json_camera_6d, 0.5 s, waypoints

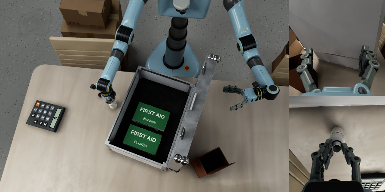R -210 23 1624, 4 35 94, -34 88 -32, 23. L 429 15 1360, -99 15 6, -9 -80 60, 104. Camera 1637, -2 -36 -93
{"right": {"position": [-0.210, 0.023, 1.624], "rotation": [0.938, 0.308, -0.157, -0.343, 0.884, -0.316], "gripper": 0.023}, "left": {"position": [0.429, 0.015, 1.360], "rotation": [-0.137, -0.584, -0.800, -0.090, -0.797, 0.598], "gripper": 0.104}}

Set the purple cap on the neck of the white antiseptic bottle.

{"right": {"position": [-0.210, 0.022, 1.625], "rotation": [0.938, 0.308, -0.157, -0.343, 0.884, -0.316], "gripper": 0.055}, "left": {"position": [0.429, 0.015, 1.360], "rotation": [-0.137, -0.585, -0.800, -0.090, -0.797, 0.598], "gripper": 0.104}}
